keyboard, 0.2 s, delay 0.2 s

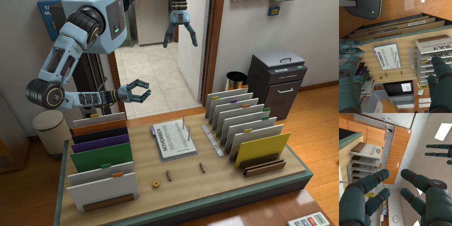R -115 585 859, 98 -17 9, -19 -96 23, 17, tips 19 -17 131, 19 16 131, -19 16 131, -19 -16 131. L 40 395 934, 1 97 -23, 100 0 6, 112, tips 19 66 131, 19 -66 131, -19 -66 131, -19 66 131. Base. Camera 768, -1 65 76, 100 2 0

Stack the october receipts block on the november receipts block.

R> d15 r12 w26 k4 q6 l3 x1
